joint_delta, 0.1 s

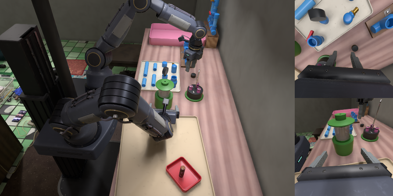R joints 7 43 6 116 68 48 28, 403 12 883, 0 93 -37, 100 0 0, 110. L joints -6 37 -20 77 -10 66 -43, 537 308 913, -3 3 -100, 62 79 0, 44. Torso joints 462. Base. Camera 398 -681 1587, -7 73 -68, 99 11 0

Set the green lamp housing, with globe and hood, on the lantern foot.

L530541466446556489646500
